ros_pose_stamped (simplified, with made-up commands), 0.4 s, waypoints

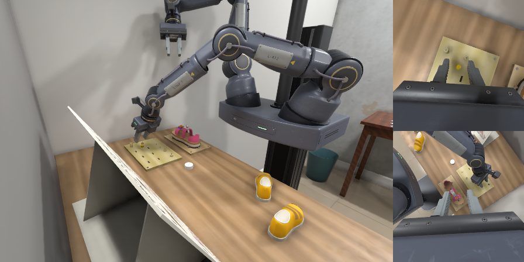R 333 -310 1184, 24 44 -87, 88 -48 0, 35. L 506 -313 834, 14 -48 -86, -96 -28 0, 37. Base. Camera 767 447 1173, -55 -75 -37, -81 59 2
right_pose: {position: {x: 0.3329, y: -0.3096, z: 1.1836}, orientation: {x: -0.829, y: -0.495, z: -0.224, w: 0.132}}
right_gripper: {position: 0.0347}
left_pose: {position: {x: 0.5058, y: -0.3129, z: 0.8339}, orientation: {x: 0.772, y: -0.579, z: 0.210, w: 0.155}}
left_gripper: {position: 0.0374}
base: {forward: 0.0000, left: 0.0000, turn_left: 0.000}

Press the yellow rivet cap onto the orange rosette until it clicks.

right_pose: {position: {x: 0.3332, y: -0.3099, z: 1.1834}, orientation: {x: -0.829, y: -0.496, z: -0.224, w: 0.131}}
left_pose: {position: {x: 0.5045, y: -0.3131, z: 0.8253}, orientation: {x: 0.772, y: -0.579, z: 0.211, w: 0.155}}
base: {forward: 0.0002, left: 0.0005, turn_left: 0.000}
